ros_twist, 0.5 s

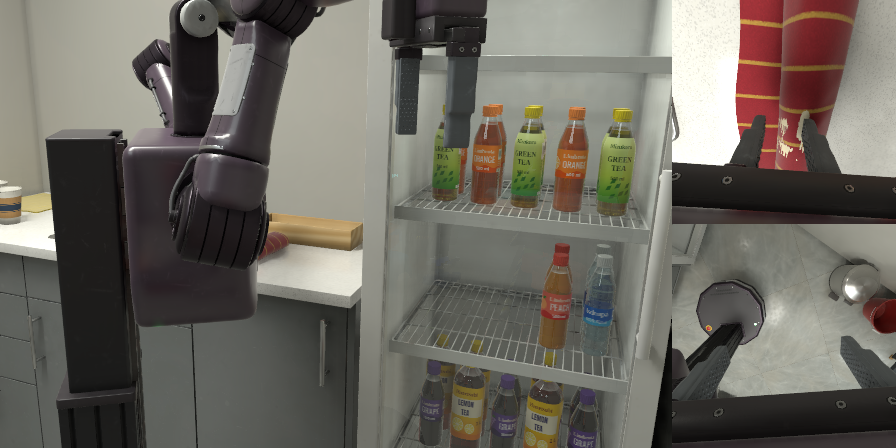R 253 -439 1351, 0 0 -100, 0 -100 0, 110. L 178 614 974, 1 0 -100, 80 -60 0, 36. Base. Camera 32 -971 1398, 24 94 -24, 97 -24 2

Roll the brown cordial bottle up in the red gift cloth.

right_twist: {linear: {x: 0.000, y: 0.000, z: 0.000}, angular: {x: 0.00, y: 0.00, z: 0.00}}
right_gripper: {position: 0.110}
left_twist: {linear: {x: 0.040, y: -0.030, z: 0.039}, angular: {x: 0.00, y: 0.00, z: 0.00}}
left_gripper: {position: 0.036}
cmd_vel: {linear: {x: 0.000, y: 0.000}, angular: {z: 0.000}}
